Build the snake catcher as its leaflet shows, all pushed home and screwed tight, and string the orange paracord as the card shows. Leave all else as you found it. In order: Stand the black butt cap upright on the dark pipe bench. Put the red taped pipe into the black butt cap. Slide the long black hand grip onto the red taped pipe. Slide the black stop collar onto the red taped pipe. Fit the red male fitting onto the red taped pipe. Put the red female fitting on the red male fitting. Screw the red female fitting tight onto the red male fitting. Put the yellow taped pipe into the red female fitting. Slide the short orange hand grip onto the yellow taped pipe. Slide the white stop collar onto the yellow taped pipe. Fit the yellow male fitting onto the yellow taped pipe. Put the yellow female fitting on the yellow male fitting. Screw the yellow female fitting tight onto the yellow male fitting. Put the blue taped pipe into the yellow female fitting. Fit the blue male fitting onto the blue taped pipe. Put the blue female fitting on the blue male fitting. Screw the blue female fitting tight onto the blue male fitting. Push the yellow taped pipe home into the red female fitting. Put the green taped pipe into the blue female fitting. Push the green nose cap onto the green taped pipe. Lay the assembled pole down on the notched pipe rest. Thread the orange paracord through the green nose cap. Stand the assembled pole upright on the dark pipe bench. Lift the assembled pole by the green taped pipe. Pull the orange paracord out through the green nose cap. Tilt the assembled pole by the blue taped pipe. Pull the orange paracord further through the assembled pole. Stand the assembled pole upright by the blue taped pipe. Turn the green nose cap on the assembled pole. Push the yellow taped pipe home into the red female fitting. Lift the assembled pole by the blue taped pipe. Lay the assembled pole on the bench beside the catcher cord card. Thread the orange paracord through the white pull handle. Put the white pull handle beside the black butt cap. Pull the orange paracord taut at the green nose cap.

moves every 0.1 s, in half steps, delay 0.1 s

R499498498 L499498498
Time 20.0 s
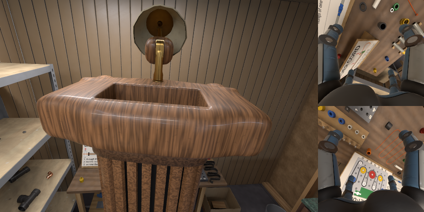C523 R534715556500600500400500509196t500390679i609500679m500609679r391500679e605651479 L403726538500600500600500492195t500610679i610500679m500390679r390500679e486662476

Ri503500499r497500499
Ri513500494r487500494
Ri523500489r477500489
Ri526500486r474500486
Ri522500486r478500486
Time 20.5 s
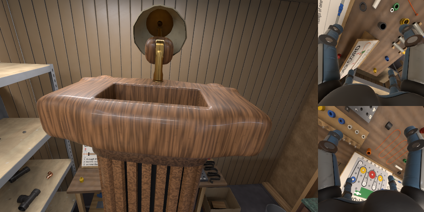C523 R534715557500600500400500509196t500390679i626500672m500609679r374500672e604650479 L403726539500600500600500492195t500610679i610500679m500390679r390500679e486662476

Ri516500488r484500488
hold
hold
Rt500501500 L501496497t500499500i499500500m500501500r501500500
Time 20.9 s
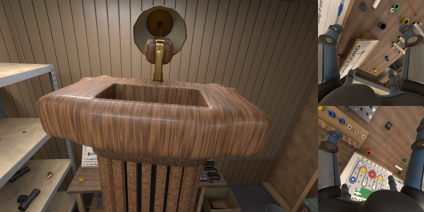C523 R534715557500600500400500509196t500390679i646500658m500609679r354500658e604650479 L403726539500600500600500492195t500610679i610500679m500390679r390500679e486662476

R500496496t500506500m500494500 L501484497t500494500i494500500m500506500r506500500
Rt500511500m500489500 L499468498t500488500i488500500m500512500r512500500
R501496497t500511500m500489500 L498446496t500489500i488500500m500512500r512500500
Rt500509500m500489500 L500428496t500491500i489500500m500511500r511500500e507476525
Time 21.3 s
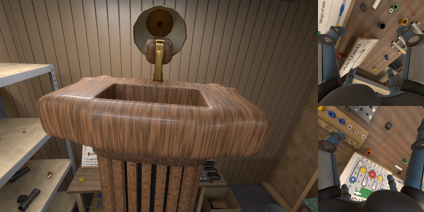C523 R534714556500600500400500509183t500399679i646500657m500601679r354500657e605651479 L403721538500600500600500491182t500601679i601500679m500399679r399500679e487661477

R499498498t500506500m500489500 L500422491t500494500i489500500m500511500r511500500e520452539
Rt500505500m500489500 L501424488t500495500i489500500m500511500r511500500e531432550
Rt500505500m500489500 L501440488t500495500i489500500m500511500r511500500e529432546
Rt500507500m500489500 L500460489t500493500i489500500m500511500r511500500e521446537
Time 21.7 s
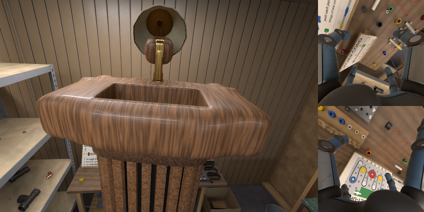C523 R534714556500600500400500509161t500407679i646500657m500588679r354500657e605650479 L403705537500600501600500491160t500592679i587500679m500413679r413500679e492652484

Rt500508500m500489500 L499480492t500492500i489500500m500511500r511500500e510468522
Rt500508500m500489500 Lt500491500i489500500m500511500r512500500
Rt500508500m500489500 Lt500491500i488500500m500512500r512500500
Rt500508500m500489500 Lt500491500i488500500m500512500r512500500
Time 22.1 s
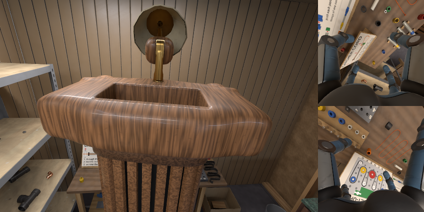C523 R534714556500600500400500509139t500417679i646500657m500575679r354500657e605650479 L403701536500600500600500492137t500582679i575500679m500425679r426500679e495644488

Rt500508500m500488500 Lt500491500i488500500m500512500r512500500
Rt500508500m500488500 Lt500491500i488500500m500512500r512500500
R500498496t500508500m500488500 L500498496t500490500i488500500m500512500r512500500
R499496494t500510500m500487500 Lt500488500i488500500m500512500r512500500
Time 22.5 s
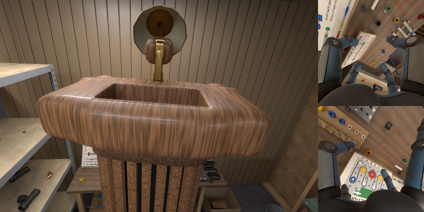C523 R534714556500600500400500509115t500427679i646500657m500562679r354500657e605650479 L403701536500600500600500492112t500571679i560500679m500440679r440500679e495644488

Rt500511500m500487500 Lt500488500i487500500m500513500r513500500
Rt500512500m500489500 Lt500488500i487500500m500513500r513500500
Rt500512500m500494500 Lt500487500i487500500m500513500r513500500
Rt500513500m500496500 Lt500487500i487500500m500513500r513500500
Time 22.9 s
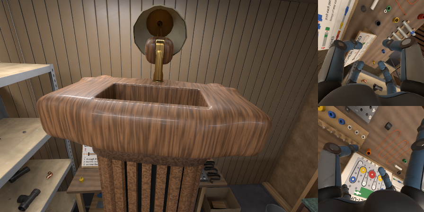C523 R534714556500600500400500509088t500440679i646500657m500547679r354500657e605651479 L403701536500600500600500492082t500556679i546500679m500454679r455500679e495644488

Rt500513500 Lt500487500i493500500m500511500r507500500
R499498498t500507498i499500501m500488496r501500501 Lt500487500i494500500m500506500r506500500 B495495504
Rt500502500i499500500m500499500r501500500 Lt500487500i496500500m500504500r504500500 B485486510
Rt500502500 Lt500493497i487500495m500512495r513500495 B475476516
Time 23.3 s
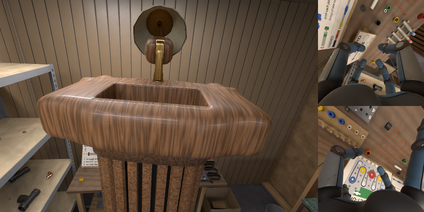C523 R534715555500600499400500508067t500454678i646500658m500540678r354500658e605650479 L403702534500600499600500492054t500540679i536500679m500466679r465500679e495644487

Ri501500499r499500499 L507490486t500498499i498500499m500501499r502500499 B468468521
Ri505500496r495500496 Lt500498500m500499500r499500500 B462461525
Ri505500496r495500496 B459458527
Li502500501 B459458528
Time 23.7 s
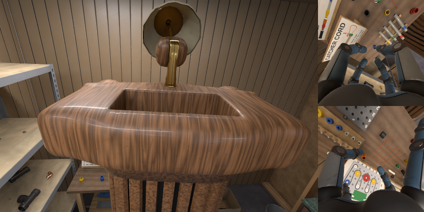C523 R536714540500600500400500501069t500455679i645500659m500544679r355500659e612651470 L407701509500600500600500499046t500534678i532500678m500469678r469500678e502644472

B461461526
B466467523
B474475518
B483483512
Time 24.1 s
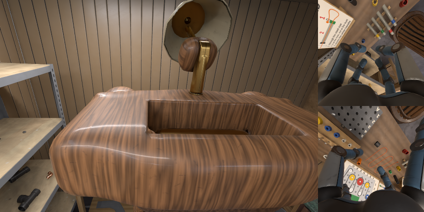C523 R541714525500600500400500493069t500455679i645500659m500544679r355500659e620650461 L414701485500600500600500507045t500533679i533500679m500468679r467500678e510644454

B493492505
hold
hold
hold
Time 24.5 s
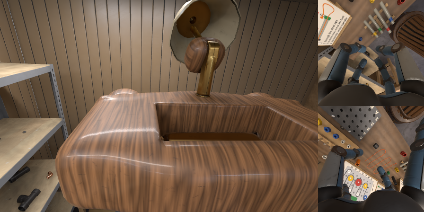C523 R541714523500600500400500492069t500455679i645500659m500544679r355500659e623650459 L415701481500600500600500508045t500533679i533500679m500468679r467500678e513644450

hold
hold
hold
hold
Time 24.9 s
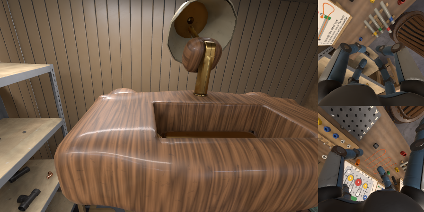C523 R541714523500600500400500492069t500455679i645500659m500544679r355500659e623651459 L415701481500600500600500508045t500533679i533500679m500468679r467500678e513644449

hold
hold
R497506497502508499500
R494512492503520501500
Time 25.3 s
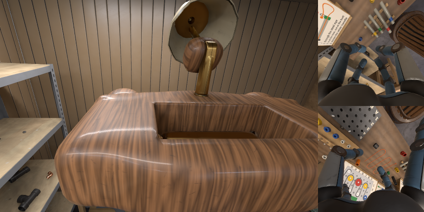C523 R541714523500600500400500493069t500455679i645500659m500544679r355500659e623650459 L415701481500600500600500508045t500533679i533500679m500468679r467500678e513644449

R491522489503532503500
R488530488506542504500
R484536488508548503500
R484536489508550503500
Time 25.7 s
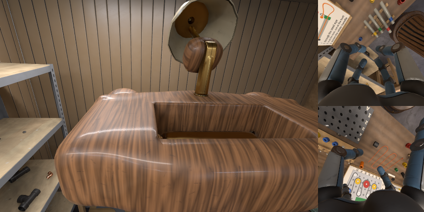C523 R538720521498600503402498520069t500455679i645500659m500544679r355500659e621656454 L415701481500600500600500508045t500533679i533500679m500468679r467500678e513644449

R484538488508550503500
R484538488508550503500e477530473
R484538488508550503500e476528476
R486538489508552503500e473528473
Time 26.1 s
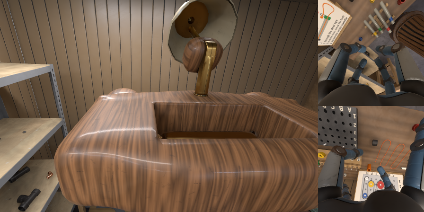C523 R535729520499600509417494556069t500455679i645500659m500544679r355500659e616664447 L415701481500600500600500508045t500533679i533500679m500468679r467500678e513644449

R484538488508552503500
R484538488510550502500
R484538488510550502500
R484538488508550503500
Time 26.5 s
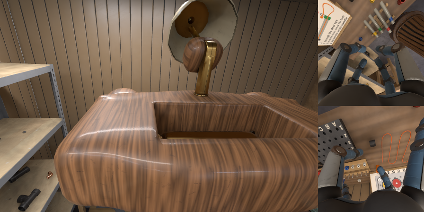C523 R531738518502599515446488583069t500455679i645500659m500544679r355500659e610671440 L415701481500600500600500508045t500533679i533500679m500468679r467500678e513644449

R484542489508550503500
R485548491508548503500e467514486
R489562496507542501500e471508493
R494572501505532502500e472504497
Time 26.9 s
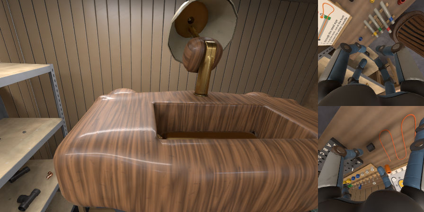C523 R528749516506598518482483597069t500455679i645500659m500544679r355500659e603676434 L415701481500600500600500508045t500533679i533500679m500468679r467500678e513644449

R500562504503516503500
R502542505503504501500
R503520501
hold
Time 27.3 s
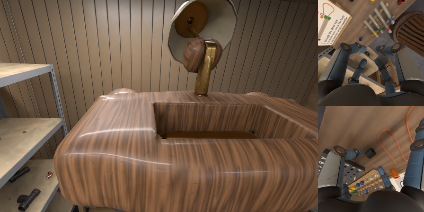C523 R527761518508598519493482598069t500455679i645500659m500544679r355500659e598677434 L415701481500600500600500508045t500533679i533500679m500468679r467500678e513644449

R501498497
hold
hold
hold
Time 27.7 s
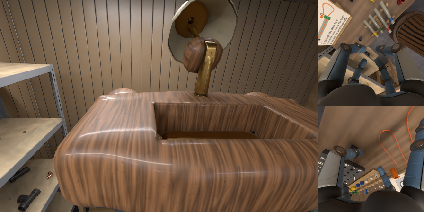C523 R527761518508598519493481598069t500455679i645500659m500544679r355500659e598677434 L415701481500600500600500508045t500533679i533500679m500468679r467500678e513644449

hold
R505496496501508502500t500505500m500496500
R508492492500518504500t500508497i500500499m500488496r500500499
R510490489498530505500t500502500i501500499m500497500r499500499
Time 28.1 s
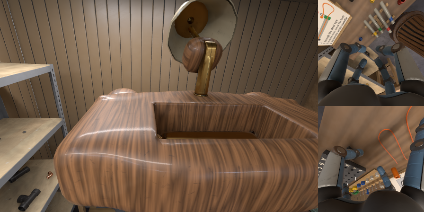C523 R528761518507598519497481598065t500458679i645500659m500542679r355500659e598677433 L415701481500600500600500508045t500533679i533500679m500468679r467500678e513644449

R513486485499540507500t500505499m500493498
R516486482500546509500t500512496i499500500m500484493r501500500
R519486483500550509500t500500501i504500496m500502501r496500496
R517486484499550507500e499506487
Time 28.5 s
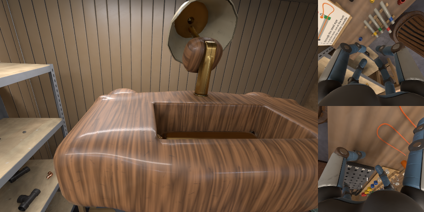C523 R531758515507598516529483594042t500468676i641500662m500529675r359500662e598680428 L415701481500600500600500508045t500533679i533500679m500468679r467500678e513644449

R517484484499550507500t500492503i505500496r495500496e500506489
R517484484500550509500i505500496r495500496
R517484484500548509500i505500496r495500496
R516486482499548507500
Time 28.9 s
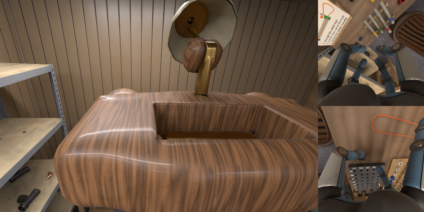C523 R534755511505599513564487575059t500461679i644500660m500539679r356500660e598683422 L415701481500600500600500508045t500533679i533500679m500468679r467500678e513644450

R519486483497550508500
R516486482498550510500
R517486484500548509500
R517490484499548507500
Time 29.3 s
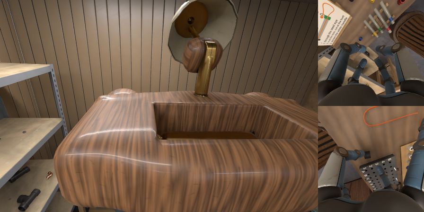C523 R538752508502599510589494545059t500460679i646500657m500539679r354500657e596686416 L415701481500600500600500508045t500533679i533500679m500468679r467500678e513644450

R517496484499548507500
R514518487499542507500
R511540491498532505500
R507546497499518503500e504498505
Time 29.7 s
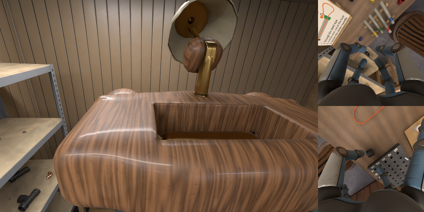C523 R541754505499600508599500513059t500460679i646500657m500539679r354500657e595688409 L415701481500600500600500508045t500533679i533500679m500468679r467500678e513644450

R503540501
R501522502
hold
R501496497
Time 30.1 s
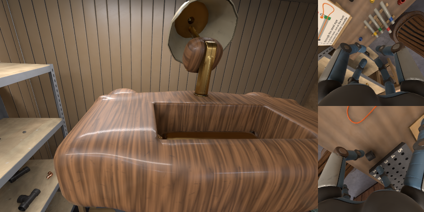C523 R541761505499600508600500508059t500460679i646500657m500539679r354500657e595688409 L415701481500600500600500508045t500533679i533500679m500468679r467500678e513644450

hold
hold
hold
R501508497501502497500t500505500m500496500
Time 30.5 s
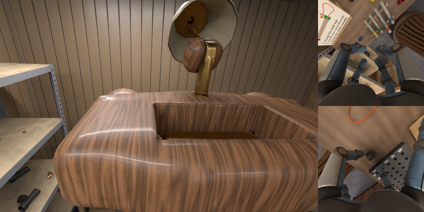C523 R541761505499600508600500508059t500460679i646500657m500539679r354500657e595688409 L415701481500600500600500508045t500533679i533500679m500468679r467500678e513644450

R501518497501506493500t500507497i497500502m500489496r503500502
R501528497501510488500t500501500i499500500m500498500r501500500
R502538499501514487500t500503499i499500500m500495498r501500500
R501544497500516485500t500511496i496500503m500484493r504500503
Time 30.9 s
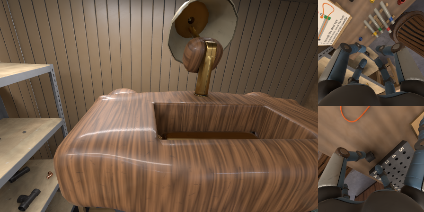C523 R542766505506599509600494502049t500465678i644500659m500533677r356500659e594687411 L415701481500600500600500508045t500533679i533500679m500468679r467500678e513644450

R501540497502514484500t500499500i501500499m500500501r499500499
R501530497501510488500t500506497i500500501m500490496r500500501
R501520497501508493500t500494504i502500499m500510505r498500499
R501508497i502500499r498500499
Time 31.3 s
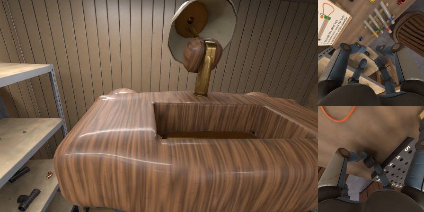C523 R542775505517598507598483492036t500470676i645500658m500526675r355500658e592685417 L414701481500600500600500508045t500533679i533500679m500468679r467500678e513644449

Rt500495503
hold
R502500499500500500500
R502500499m500501500
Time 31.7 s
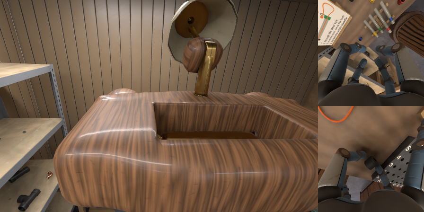C523 R542776505518598507598483491049t500466679i646500657m500534679r354500657e591685418 L415701481500600500600500508045t500533679i533500679m500468679r467500678e513644449

hold
Rt500505500m500495500
Rm500495500
Rt500505500m500495500
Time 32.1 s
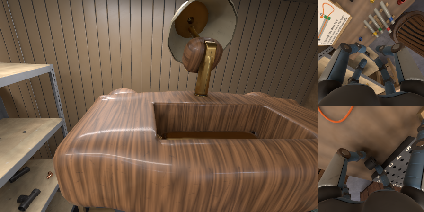C523 R543776505518598507598483491045t500468679i646500657m500533679r354500657e591685418 L415701481500600500600500508045t500533679i533500679m500468679r467500678e513644450

Rt500505500m500495500
Rt500505500m500495500
Rt500505500m500495500
Rt500505500m500494500
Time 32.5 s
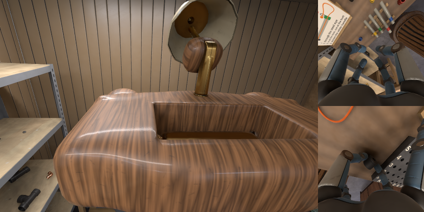C523 R543776505518598507598483491034t500474679i646500657m500527679r354500657e591685418 L415701481500600500600500508045t500533679i533500679m500468679r467500678e513644450

Rt500502499i499500501m500495498r501500501
Rt500505497i496500503m500491495r504500503
Rt500506496i491500507m500488493r509500507
Ri492500507m500490494r508500507
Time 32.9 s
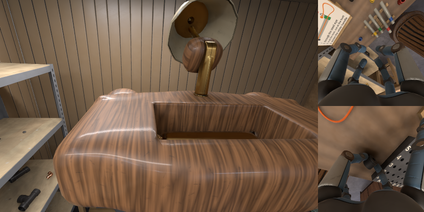C523 R543776505518598507598483491031t500475679i643500660m500526679r357500660e591685418 L415701481500600500600500508045t500533679i533500679m500468679r467500678e513644450

R501498497t500508496i492500506m500489495r508500506
Ri492500506r508500506
Ri492500506r508500506
hold
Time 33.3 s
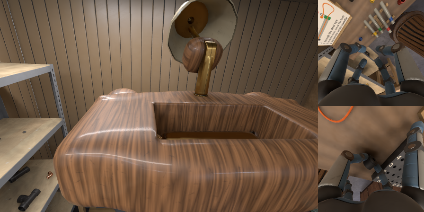C523 R543776505518598507598483491031t500475679i629500671m500525679r371500671e591685418 L415701481500600500600500508045t500533679i533500679m500468679r467500678e513644450

Ri501500499r499500499
hold
R501488497
R501470497i497500502r503500502
